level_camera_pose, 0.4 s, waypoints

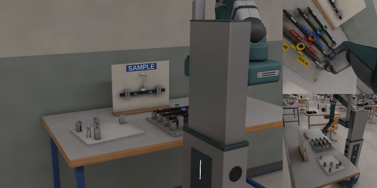R 375 447 1758, 22 97 -5, -39 14 91, 15, tips 14 27 124, 21 56 125, 5 57 124. Base. Camera 593, 0 23 97, 100 1 0
R594612689522597495461514591015t500500500i500500500m500500500 B500500500

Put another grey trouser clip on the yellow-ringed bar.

R594613692521598496465511593000t502519495i499486494m500494497
